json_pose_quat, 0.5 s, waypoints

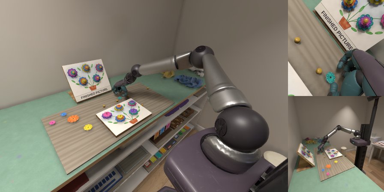R 700 92 32, 0 0 -100, 81 59 0, 21, tips 16 22 106, 17 72 107, 6 43 74, -10 40 66, -21 39 59. Base. Camera -3 366 542, 69 -47 -56, -51 -86 9
{"arm": {"position": [0.700, 0.092, 0.032], "rotation": [0.001, -0.452, -0.892, 0.001], "gripper": 0.021, "thumb": [0.016, 0.022, 0.106], "index": [0.017, 0.072, 0.107], "middle": [0.006, 0.043, 0.074], "ring": [-0.010, 0.040, 0.066], "little": [-0.021, 0.039, 0.059]}, "base": [0.000, 0.000, 0.000]}

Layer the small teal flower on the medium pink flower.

{"arm": {"position": [0.699, 0.091, 0.009], "rotation": [0.000, -0.452, -0.892, 0.001], "index": [0.016, 0.073, 0.108], "ring": [-0.010, 0.040, 0.065], "little": [-0.022, 0.039, 0.059]}}
